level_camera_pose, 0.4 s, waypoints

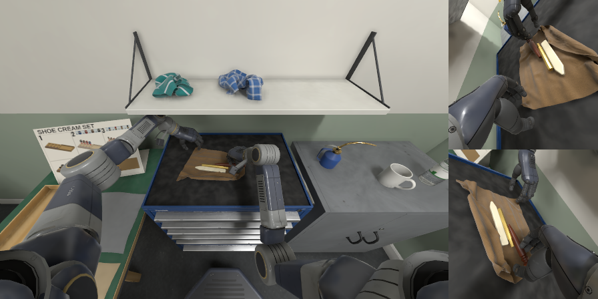R 48 541 419, -1 99 11, -56 -10 82, 36, tips 15 21 124, 20 72 125, 4 72 125, -13 73 122, -27 75 109. L -164 552 548, 5 98 17, -100 5 -3, 46, tips 15 -16 125, 22 -77 126, 4 -78 125, -13 -77 122, -27 -80 109. Base. Head 0 46. Camera 1549, 0 72 70, 100 0 0
R512635355499599511444490582036t500500500i500500500m500500500r500500500l500500500 L459638387505598517400505497046t500500500i500500500m500500500r500500500l500500500 B500500500 E500500

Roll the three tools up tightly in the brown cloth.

R512636361500600506488494599036l499500500
